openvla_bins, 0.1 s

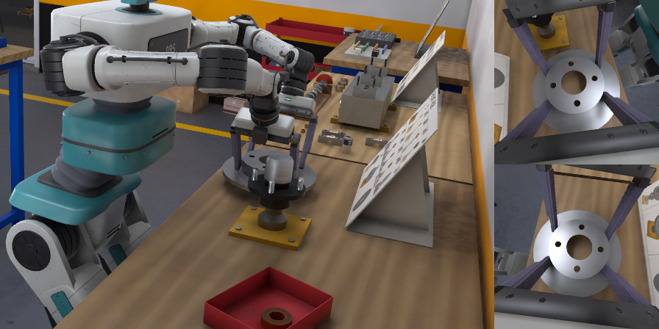R 44 14 1610, 2 73 68, 94 21 -26, 128. L 73 -16 1691, -24 97 -6, -94 -22 26, 128. Base. Camera 625, 10 -93 -35

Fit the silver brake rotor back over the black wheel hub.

130 112 121 128 128 128 235 130 112 121 128 128 128 235 128 128 128
